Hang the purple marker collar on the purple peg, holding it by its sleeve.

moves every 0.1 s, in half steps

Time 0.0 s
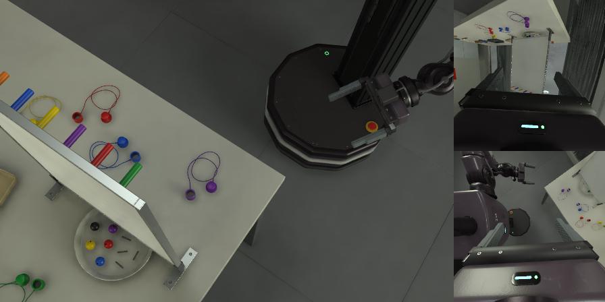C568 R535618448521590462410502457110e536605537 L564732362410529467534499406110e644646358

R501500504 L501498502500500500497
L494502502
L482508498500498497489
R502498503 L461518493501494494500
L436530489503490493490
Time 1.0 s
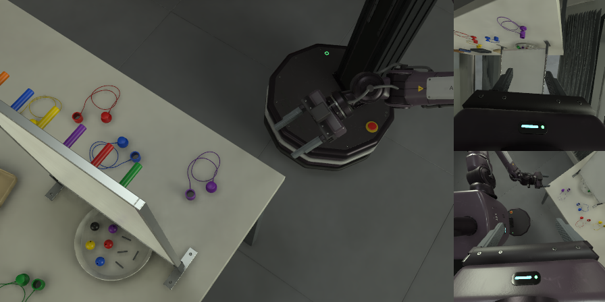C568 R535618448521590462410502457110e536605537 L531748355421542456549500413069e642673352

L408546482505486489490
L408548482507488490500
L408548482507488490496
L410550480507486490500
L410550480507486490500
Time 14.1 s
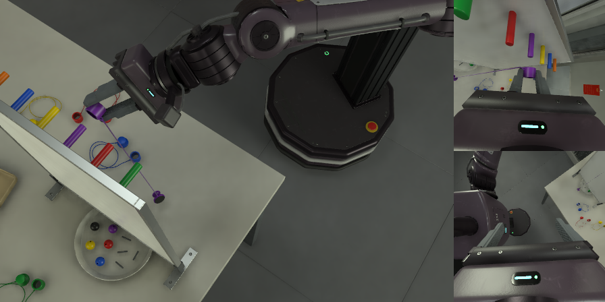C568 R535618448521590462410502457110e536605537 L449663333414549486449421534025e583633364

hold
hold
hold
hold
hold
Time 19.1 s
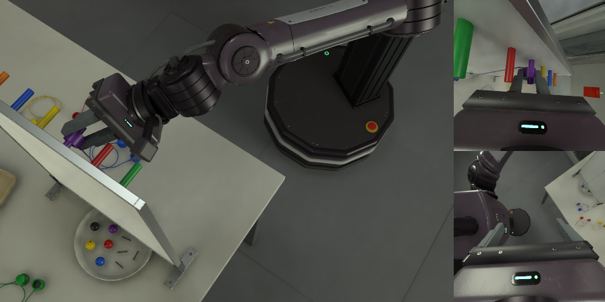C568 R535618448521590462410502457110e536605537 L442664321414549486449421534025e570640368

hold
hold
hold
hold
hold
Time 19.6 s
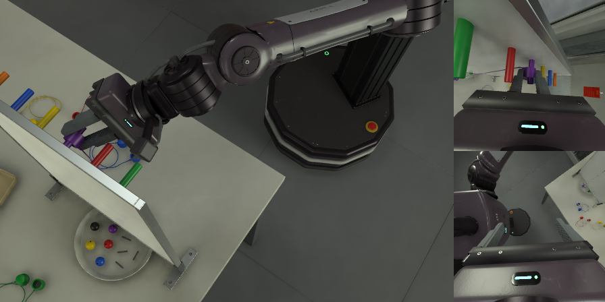C568 R535618448521590462410502457110e536605537 L442664321414549486449421534025e570640368

hold
hold
hold
hold
hold
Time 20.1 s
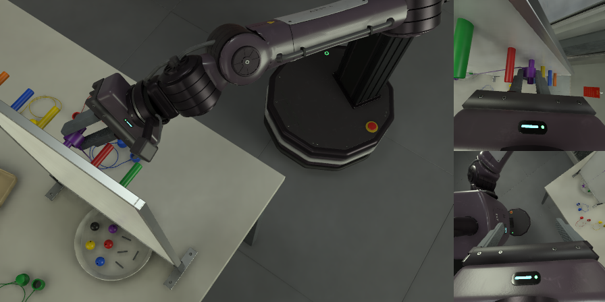C568 R535618448521590462410502457110e536605537 L442664321414549486449421534025e570640368

hold
hold
hold
hold
hold
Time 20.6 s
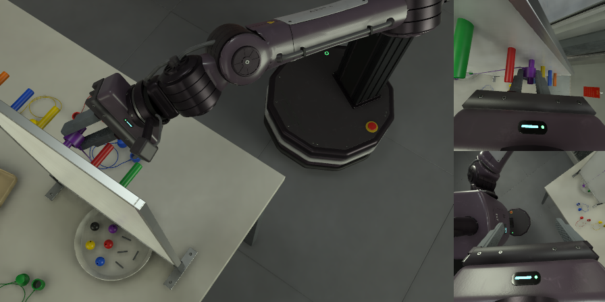C568 R535618448521590462410502457110e536605537 L442664321414549486449421534025e570640368

hold
hold
hold
hold
hold
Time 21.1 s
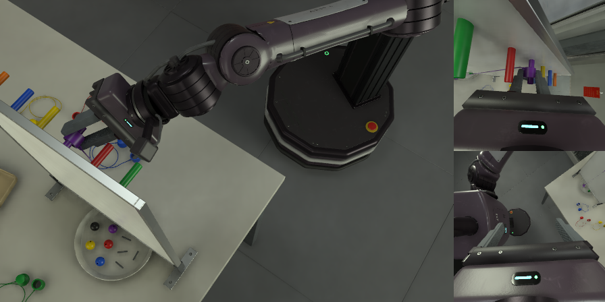C568 R535618448521590462410502457110e536605537 L442664321414549486449421534025e570640368

hold
hold
hold
hold
hold
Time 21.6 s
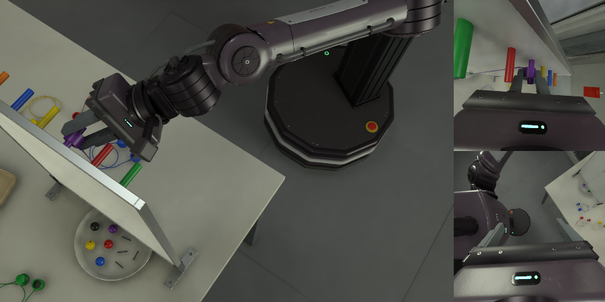C568 R535618448521590462410502457110e536605537 L442664321414549486449421534025e570640368

hold
L504498502500502500510
hold
hold
hold
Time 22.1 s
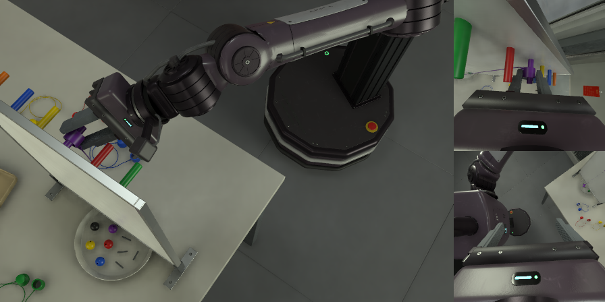C568 R535618448521590462410502457110e536605537 L442663321414549487450421535034e570640369

hold
L510500503
L515500511
L525496529
L538490544500500500520
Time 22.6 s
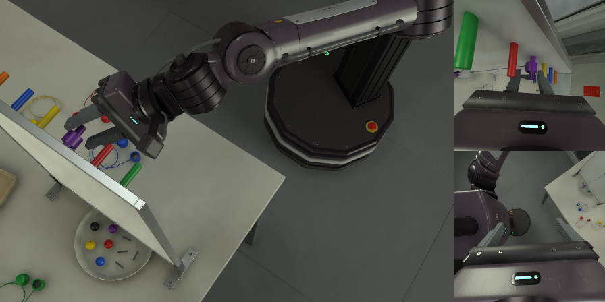C568 R534618448521590462410502457110e536605537 L445664323414549487449421535035e575637366

L554484555
L566480561499500498539
L568478557
L562478546500502500533e561478493
L546484534
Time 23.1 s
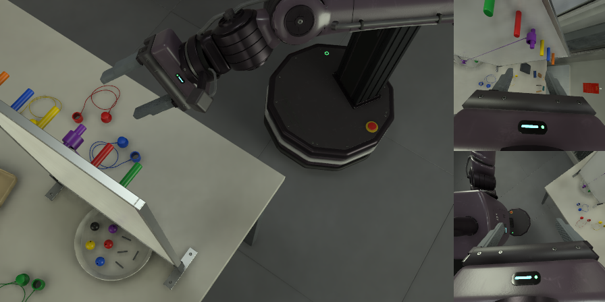C568 R535618448521590462410502457110e536605537 L461659337414549487450421535076e596629362

L528490522
L513496511
L503496505
hold
hold
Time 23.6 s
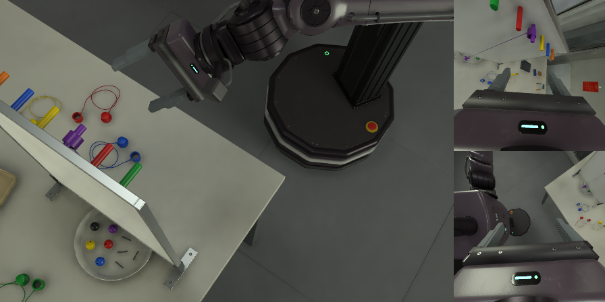C568 R534618448521590462410502457110e536605537 L465658340414549487449421535080e600629361

hold
hold
hold
L501496504
hold
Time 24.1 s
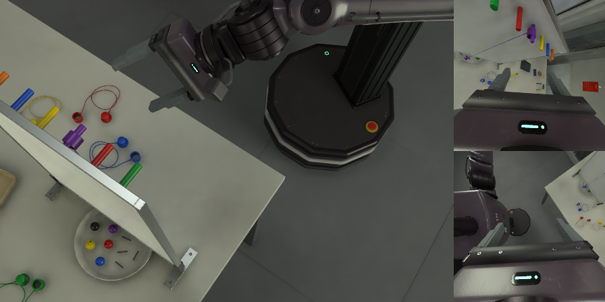C568 R535618448521590462410502457110e536605537 L465657340414549487449421535080e600628362

hold
hold
hold
hold
hold
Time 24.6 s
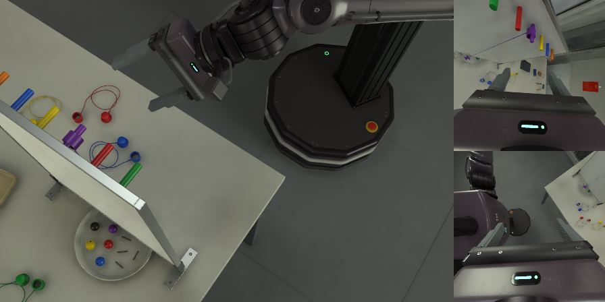C568 R535618448521590462410502457110e536605537 L465657340414549487449421535080e600628362

hold
hold
hold
hold
hold
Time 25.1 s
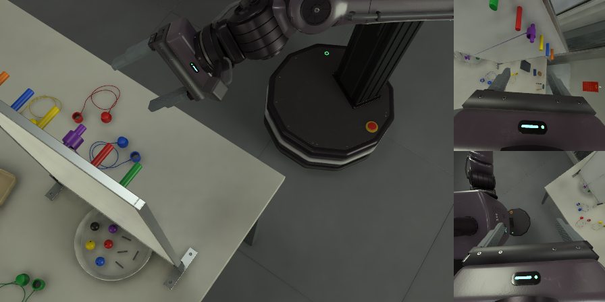C568 R535618448521590462410502457110e536605537 L465657340414549487449421535080e600628362

hold
hold
hold
hold
hold
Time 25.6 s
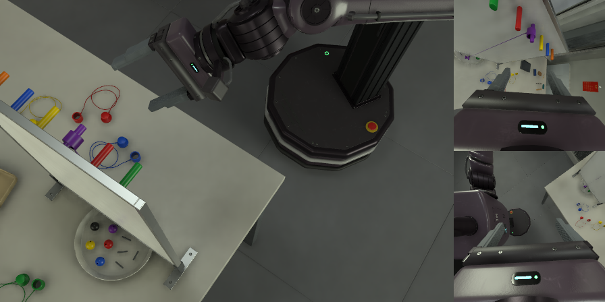C568 R535618448521590462410502457110e536605537 L465657340414549487449421535080e600628362

hold
hold
hold
hold
hold
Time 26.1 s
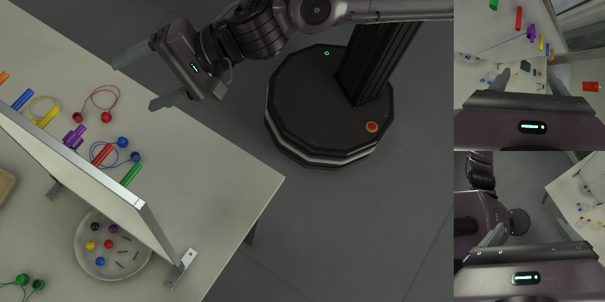C568 R535618448521590462410502457110e536605537 L465657340414549487449421535080e600628362

hold
hold
hold
hold
hold
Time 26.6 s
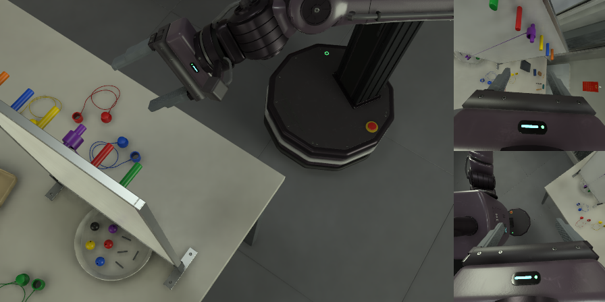C568 R535618448521590462410502457110e536605537 L465657340414549487449421535080e600628362

hold
hold
hold
hold
hold
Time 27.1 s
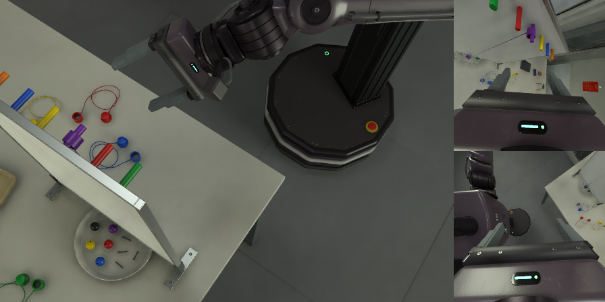C568 R535618448521590462410502457110e536605537 L465657340414549487449421535080e600628362

hold
hold
hold
hold
hold
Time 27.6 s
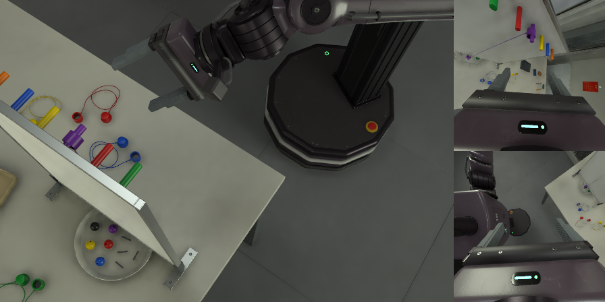C568 R535618448521590462410502457110e536605537 L465657340414549487449421535080e600628362

hold
hold
hold
hold
hold
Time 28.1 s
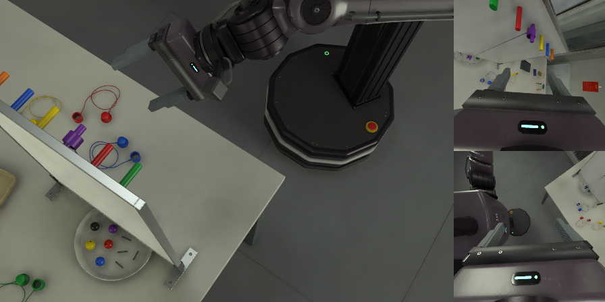C568 R535618448521590462410502457110e536605537 L465657340414549487449421535080e600628362

hold
hold
hold
hold
hold
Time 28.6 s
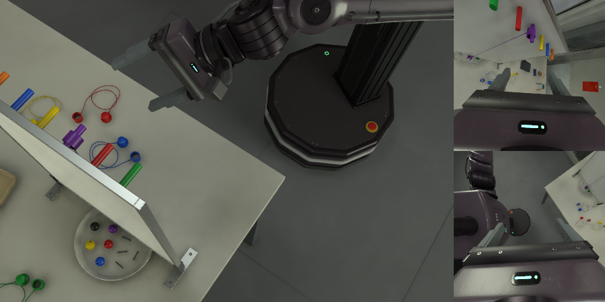C568 R535618448521590462410502457110e536605537 L465657340414549487449421535080e600628362

hold
hold
hold
hold
hold
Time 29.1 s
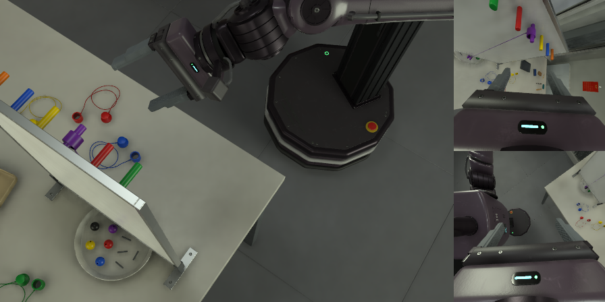C568 R535618448521590462410502457110e536605537 L465657340414549487449421535080e600628362

hold
hold
hold
hold
hold
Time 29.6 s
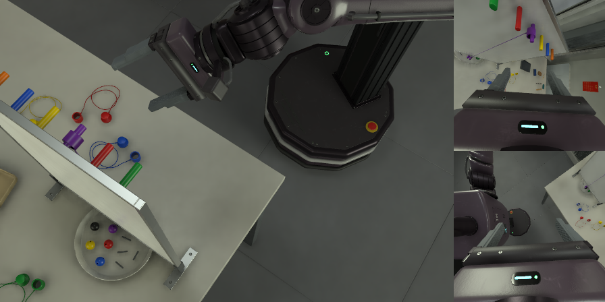C568 R535618448521590462410502457110e536605537 L465657340414549487449421535080e600628362

hold
hold
hold
hold
hold
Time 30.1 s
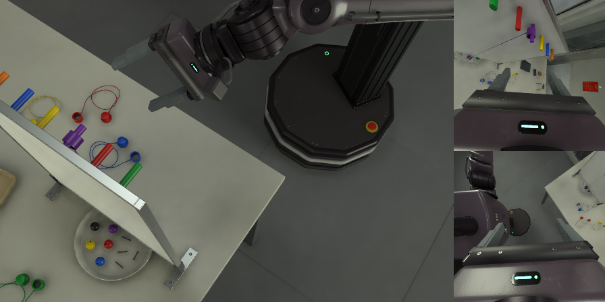C568 R535618448521590462410502457110e536605537 L465657340414549487449421535080e600628362

hold
hold
hold
hold
hold
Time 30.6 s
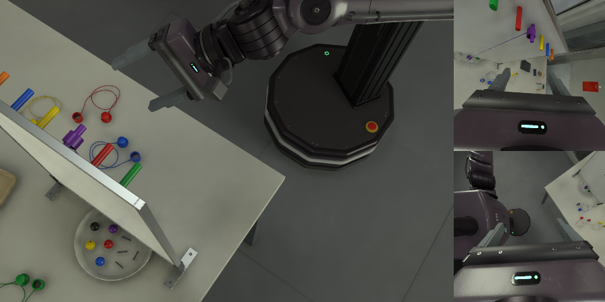C568 R535618448521590462410502457110e536605537 L465657340414549487449421535080e600628362

hold
hold
hold
hold
hold
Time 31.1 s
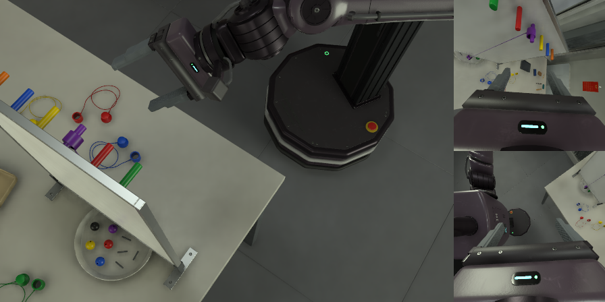C568 R535618448521590462410502457110e536605537 L465657340414549487449421535080e600628362

hold
hold
hold
hold
hold
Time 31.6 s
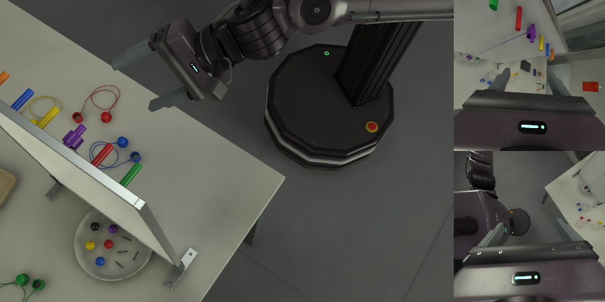C568 R535618448521590462410502457110e536605537 L465657340414549487449421535080e600628362

hold
hold
hold
hold
hold
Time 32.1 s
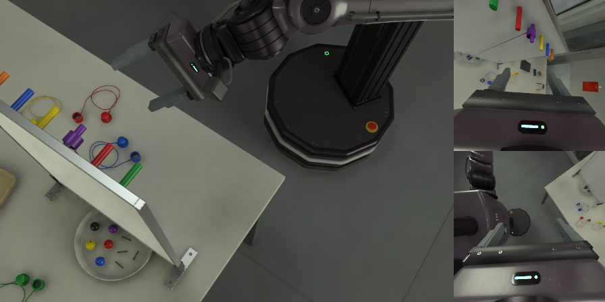C568 R535618448521590462410502457110e536605537 L465657340414549487449421535080e600628362

hold
hold
hold
hold
hold
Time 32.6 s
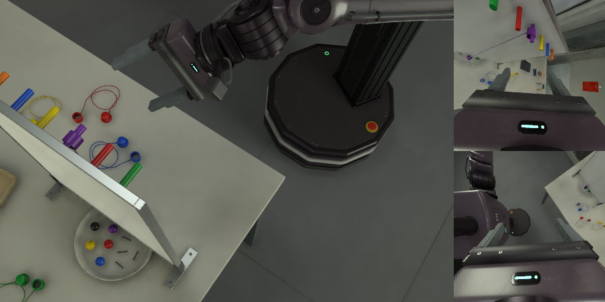C568 R535618448521590462410502457110e536605537 L465657340414549487449421535080e600628362

hold
hold
hold
hold
hold
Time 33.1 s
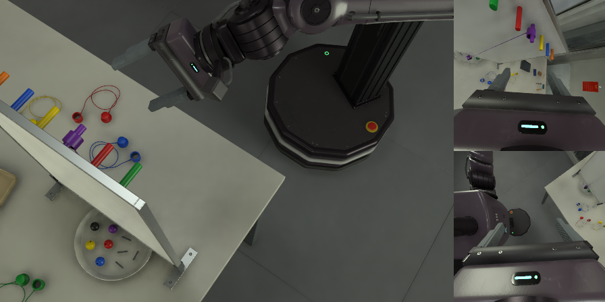C568 R535618448521590462410502457110e536605537 L465657340414549487449421535080e600628362

hold
hold
hold
hold
hold
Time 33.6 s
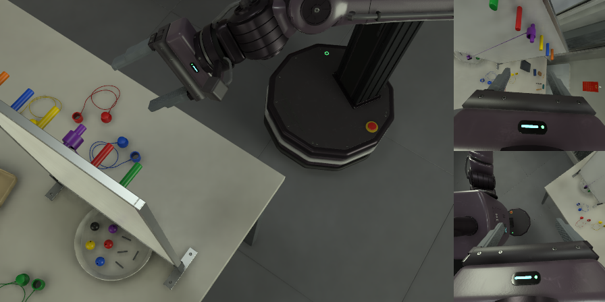C568 R535618448521590462410502457110e536605537 L465657340414549487449421535080e600628362

done
